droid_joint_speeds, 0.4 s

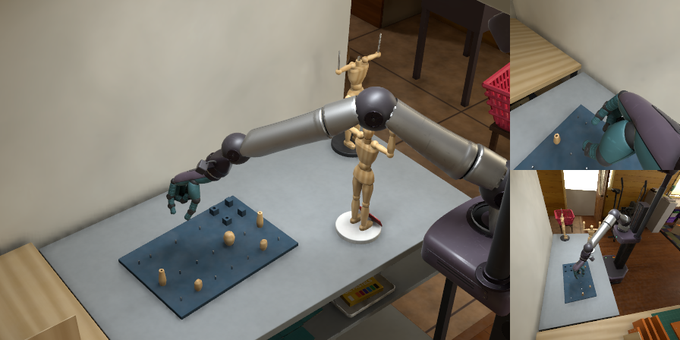R joints -39 63 3 53 5 23 22, 615 532 207, -13 35 -93, 94 35 0, 16, tips 15 25 124, 15 69 126, 6 43 74, -10 40 66, -21 39 60. Torso joints 689. Base. Camera -703 1328 1517, 62 -49 -61, -62 -79 0

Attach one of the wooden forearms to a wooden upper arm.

[-0.24, 0.61, -0.16, -0.70, -0.02, 0.09, 0.24, 0.84, 0.000, 0.000, 0.000, 0.000, 0.000, 0.000, 0.000, 0.000, 0.000, 0.000, 0.000, 0.000, 0.000, 0.000, 0.000, 0.000, 0.000, 0.000, 0.000]
